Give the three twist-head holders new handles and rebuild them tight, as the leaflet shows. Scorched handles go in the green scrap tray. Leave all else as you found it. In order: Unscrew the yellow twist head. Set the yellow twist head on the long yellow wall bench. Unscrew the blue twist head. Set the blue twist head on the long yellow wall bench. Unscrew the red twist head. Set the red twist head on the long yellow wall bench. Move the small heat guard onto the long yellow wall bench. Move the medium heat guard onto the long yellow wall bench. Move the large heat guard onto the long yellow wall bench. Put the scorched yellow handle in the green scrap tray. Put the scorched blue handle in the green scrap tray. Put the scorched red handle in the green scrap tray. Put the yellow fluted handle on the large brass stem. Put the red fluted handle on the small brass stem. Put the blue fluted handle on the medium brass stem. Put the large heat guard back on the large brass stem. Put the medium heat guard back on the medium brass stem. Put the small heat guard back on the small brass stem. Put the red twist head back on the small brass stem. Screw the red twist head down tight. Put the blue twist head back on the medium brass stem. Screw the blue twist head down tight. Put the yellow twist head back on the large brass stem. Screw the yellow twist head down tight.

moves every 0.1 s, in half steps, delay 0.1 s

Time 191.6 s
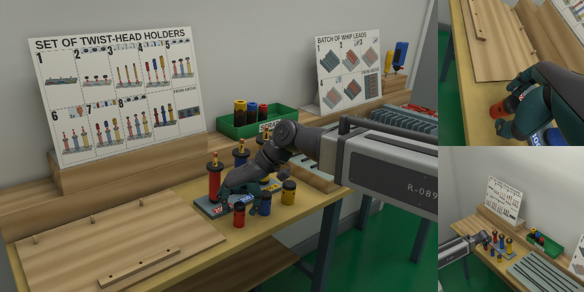C525 R512629434500600500401500515048t515516622i524581623m506576623r491532578l482532570e555577413

Rt500503500i500498500m500496500
Rt500503500m500496500
Rt500503500m500496500
Rt500504500i500499500m500496500
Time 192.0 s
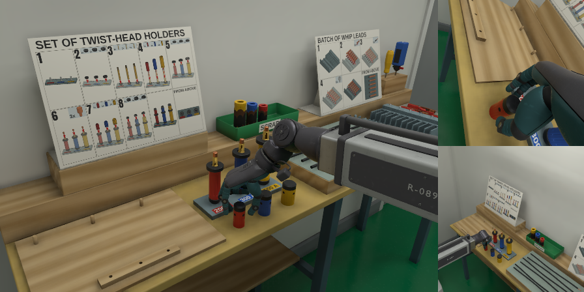C525 R512629434500600500401500515040t515519622i524579623m506569623r491532578l482532570e555577413

Rt500505500i500498500m500496500
Rt500505500m500496500
Rt500505500m500495500
Rt500505500i500497500m500495500
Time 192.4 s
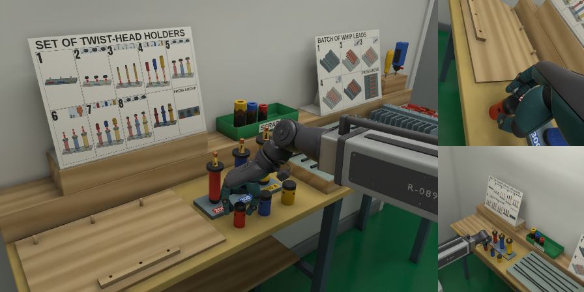C525 R512629434500600500401500515033t515524622i524578623m506566623r491532578l482532570e555577413

Rt500500499i500494500m500501500
Ri500492500
Ri500492499
Ri500492500
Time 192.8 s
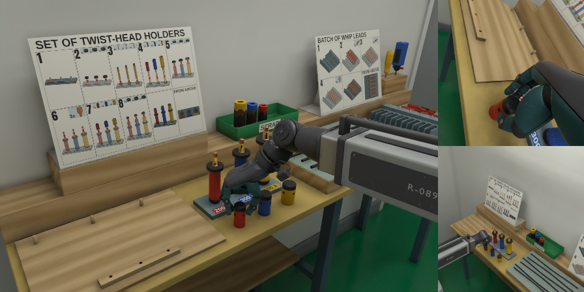C525 R512629434500600500401500515029t515524622i524569623m506566623r491532578l482532570e555577413

Ri500494500
Ri500495500
Ri500494499
Ri500494499
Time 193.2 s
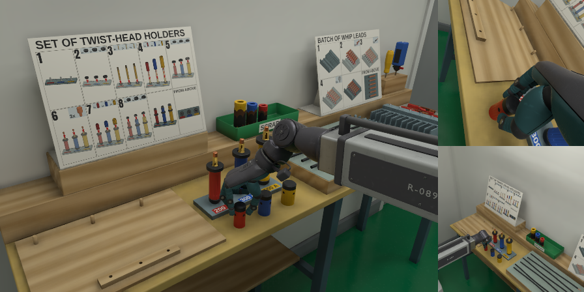C525 R512629434500600500401500515026t515523622i524563623m506566623r491532578l482532570e555577413

Rt500503500i500498500m500498500
Rt501509499i499498500m500496499r500499497l501500499
Rt501511497i499497499m500495498r500499496l502499496
Rt501511498i499495499m500495499r500499496
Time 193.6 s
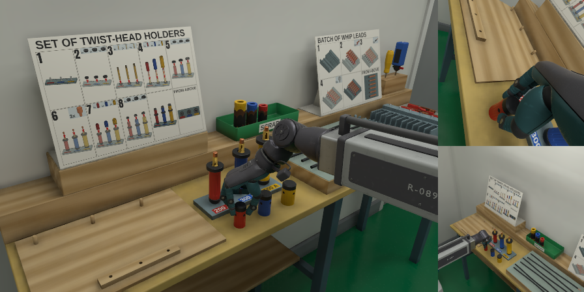C525 R512629434500600500401500515024t515525622i524562623m507565623r491531577l482532569e555577413

Rt501512497i499492498m499494498r500499496l502499496
Rt501513497i499491498m499493498r500499496l501499496
Rt501514496r500499496l501499496
Rr500499496l501499496
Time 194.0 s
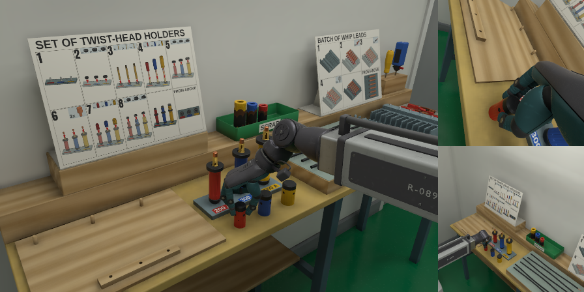C525 R512629434500600500401500515022t515525622i524561623m506564623r492530573l483530563e555577413

R500490500i499493498r500499496l501500497
R498474502r500499496
R498444502r500499496l500501498
R499418504
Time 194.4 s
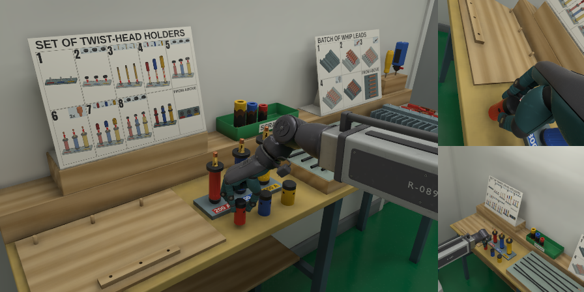C525 R512625434500600500401500516022t515525622i524561622m506564623r492529569l484530559e555575413

R497396506t502516495i498493498m500493497r500500496l500501499
R493382511498498500500t502518495i498492498m500492497l500501499
R488378518t502519494i498490497m500491496r500500497
R481382529498498500500t502520493r500500497
